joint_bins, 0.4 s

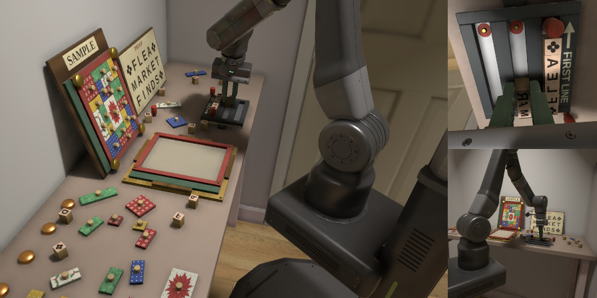R joints -6 30 103 -7 43 65, 489 -35 49, 8 -7 -99, 80 60 2, 16. Torso joints 370. Camera -216 677 575, 57 -58 -58, -67 -74 7

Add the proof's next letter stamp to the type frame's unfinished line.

129 133 129 127 122 128 1 128
